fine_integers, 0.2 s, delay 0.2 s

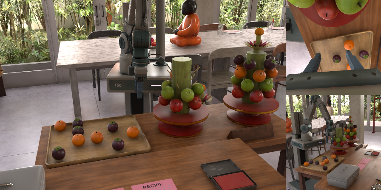R 431 67 179, 1 -8 -100, 98 21 -1, 67. Base. Camera 1507 182 590, -93 -8 -37, -8 100 -2
43099,6716,17875,19327,24043,-821,6664,0,0,0

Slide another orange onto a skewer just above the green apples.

50179,4804,11696,20405,23684,-95,6664,14,0,-4
